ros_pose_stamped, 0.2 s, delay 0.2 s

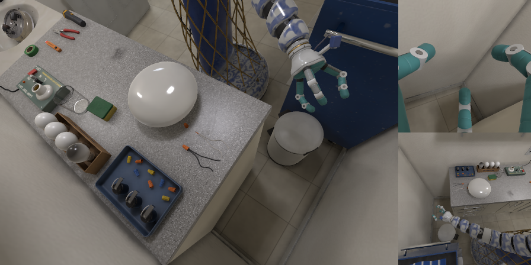R 629 -446 910, 79 -58 -22, -61 -79 -9, 76, tips 0 -48 147, 39 23 146, -39 23 146. Camera 595 -805 1414, -37 18 -91, 79 58 -21
pose: {position: {x: 0.6292, y: -0.4463, z: 0.9104}, orientation: {x: 0.730, y: -0.278, z: 0.602, w: 0.166}}
gripper: {position: 0.0762}
thumb: {thumb_x: 0.0000, thumb_y: -0.0482, thumb_z: 0.1467}
index: {index_x: 0.0390, index_y: 0.0226, index_z: 0.1464}
middle: {middle_x: -0.0389, middle_y: 0.0226, middle_z: 0.1464}

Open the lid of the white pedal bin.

pose: {position: {x: 0.6277, y: -0.4140, z: 0.8667}, orientation: {x: 0.789, y: -0.123, z: 0.587, w: 0.131}}
gripper: {position: 0.0675}
thumb: {thumb_x: 0.0000, thumb_y: -0.0426, thumb_z: 0.1463}
index: {index_x: 0.0369, index_y: 0.0215, index_z: 0.1466}
middle: {middle_x: -0.0369, middle_y: 0.0215, middle_z: 0.1466}
